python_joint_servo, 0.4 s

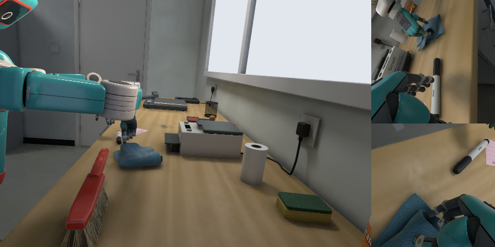R joints 89 30 -85 83 84 -87 -1, 378 -99 46, -33 -43 -84, 51 67 -54, 16, tips 10 13 82, 10 49 83, 4 29 49, -7 27 44, -14 25 39. L joints 85 32 -73 52 111 -79 -69, 440 125 63, 0 0 -100, -9 100 0, 63, tips 10 8 81, 14 -68 82, 3 -70 83, -9 -70 81, -18 -67 68. Torso joints 326. Camera -61 -677 287, 77 60 -22, 63 -77 9
right.servo_j([1.558, 0.531, -1.488, 1.444, 1.470, -1.510, -0.015])
right.gripper.move(0.016)
right.move_thumb(0.010, 0.013, 0.082)
right.move_index(0.010, 0.049, 0.083)
right.move_middle(0.004, 0.029, 0.049)
right.move_ring(-0.007, 0.027, 0.044)
right.move_little(-0.014, 0.025, 0.039)
left.servo_j([1.488, 0.557, -1.281, 0.907, 1.932, -1.371, -1.208])
left.gripper.move(0.063)
left.move_thumb(0.010, 0.008, 0.081)
left.move_index(0.014, -0.068, 0.082)
left.move_middle(0.003, -0.070, 0.083)
left.move_ring(-0.009, -0.070, 0.081)
left.move_little(-0.018, -0.067, 0.068)
torso.move(0.326)

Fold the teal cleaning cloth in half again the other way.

right.servo_j([1.550, 0.624, -1.471, 1.555, 1.469, -1.493, 0.003])
right.move_thumb(0.010, 0.014, 0.082)
right.move_ring(-0.007, 0.027, 0.043)
right.move_little(-0.014, 0.025, 0.040)
left.servo_j([1.488, 0.555, -1.281, 0.904, 1.932, -1.371, -1.209])
left.move_thumb(0.010, 0.007, 0.081)
left.move_index(0.014, -0.070, 0.082)
left.move_ring(-0.008, -0.070, 0.080)
